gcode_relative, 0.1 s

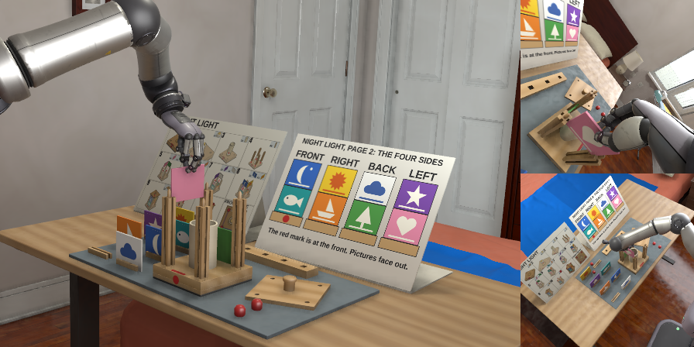R 526 -225 236, -1 1 -100, -15 -99 -1, 0, tips 13 33 105, 20 46 105, 6 45 105, -9 35 48. Base. Camera -650 -1150 526, 83 53 -20, 54 -84 4

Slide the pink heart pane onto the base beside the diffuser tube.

G91 G1 X0.0 Y0.0 Z-10.3 A-0.4 B0.0 C0.3 S0.0
